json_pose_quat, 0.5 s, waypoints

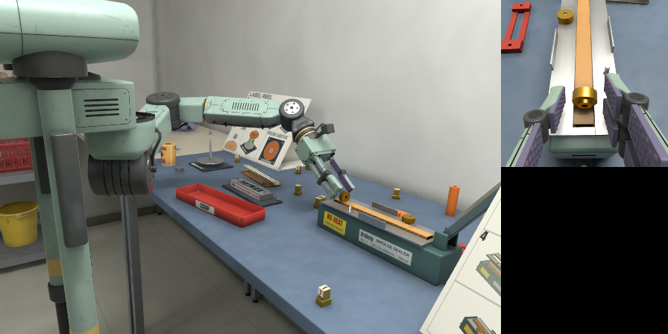R 701 -146 960, -1 -80 -60, -100 2 0, 38. Base. Camera 17 -745 1246, 55 79 -27, 82 -56 2
{"arm": {"position": [0.701, -0.146, 0.960], "rotation": [0.318, 0.626, -0.639, 0.314], "gripper": 0.038}, "base": [0.000, 0.000, 0.000]}

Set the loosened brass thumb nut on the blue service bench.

{"arm": {"position": [0.700, -0.154, 0.965], "rotation": [0.122, 0.690, -0.703, 0.119]}}
